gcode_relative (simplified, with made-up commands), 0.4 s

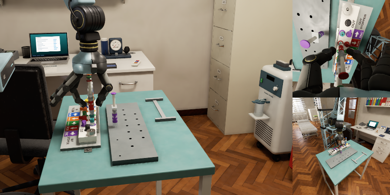R 471 -244 108, -4 0 -100, -100 1 4, 30, tips 0 -28 176, 30 123 158, 0 26 178, -30 124 158. Camera 395 -1228 466, 25 91 -34, 96 -27 -1

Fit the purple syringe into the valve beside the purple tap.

G91 G1 X-0.4 Y0.5 Z65.2
